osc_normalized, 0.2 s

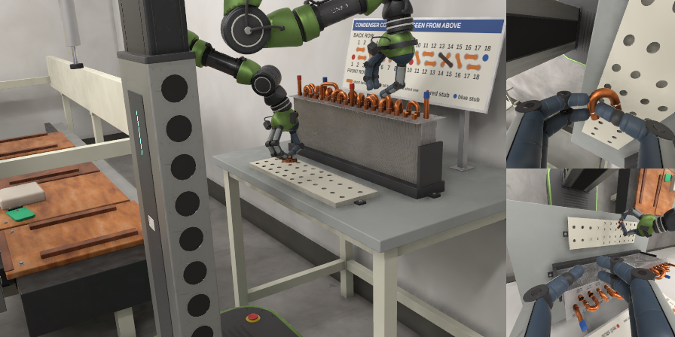R 342 -272 302, -5 48 -87, -12 87 49, 18, tips 0 -18 145, 12 17 146, -12 17 147. L 240 18 76, -25 -34 -91, 94 14 -31, 6, tips 0 14 129, 12 -10 130, -12 -8 131. Base. Camera -520 -1291 522, 43 86 -29, 88 -46 -7

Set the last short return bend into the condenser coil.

[0.001, 0.097, 0.009, 0.051, -0.001, 0.023, 0.72, 0.000, 0.000, 0.000, 0.000, 0.000, 0.000, 0.000, 0.000, 0.000, 0.006, -0.027, 0.043, -0.074, 0.095, 0.186, 1.00, 0.000, 0.000, 0.000, 0.000, 0.000, 0.000, 0.000, 0.000, 0.000, 0.000, 0.000, 0.000]
